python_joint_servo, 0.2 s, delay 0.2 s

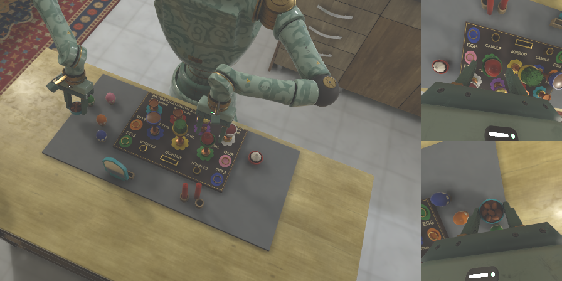R joints 113 53 -122 109 -127 67 44, 541 -283 71, 27 -1 -96, -1 -100 1, 50. L joints 92 49 -81 124 103 -108 -72, 491 190 151, 28 0 -96, 0 -100 0, 65. Torso joints 225. Base. Camera 1069 330 1096, -50 -12 -86, -37 92 9
right.servo_j([1.967, 0.925, -2.133, 1.898, -2.209, 1.171, 0.773])
right.gripper.move(0.050)
left.servo_j([1.599, 0.857, -1.422, 2.157, 1.795, -1.890, -1.262])
left.gripper.move(0.065)
torso.move(0.225)
base.move(0.000, 0.000, 0.000)

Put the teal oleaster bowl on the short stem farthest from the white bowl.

right.servo_j([2.036, 0.814, -2.100, 2.120, -2.283, 1.329, 1.023])
right.gripper.move(0.048)
left.servo_j([1.614, 1.054, -1.367, 2.238, 1.866, -1.878, -1.382])
